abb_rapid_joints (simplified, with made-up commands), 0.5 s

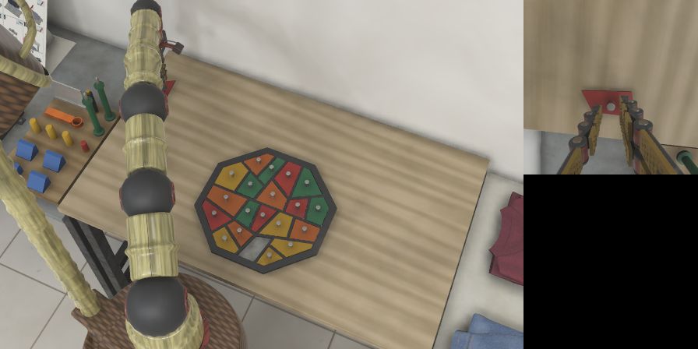R joints -43 68 8 33 0 70 -68, 649 583 56, 1 0 -100, -93 -36 -1, 25. Torso joints 266. Base. Camera -194 -434 1550, 42 32 -85, 59 -81 -1
MoveAbsJ [-43.3,68.1,8.0,32.6,-0.2,70.5,-67.8], v10, fine, tool0;
g_MoveTo 24.7;
Set_torso [266.1];
Set_base [0.0,0.0,0.0];

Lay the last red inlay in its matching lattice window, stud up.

MoveAbsJ [-43.3,70.0,8.3,32.0,-0.2,69.1,-67.8], v60, fine, tool0;
g_MoveTo 0.0;
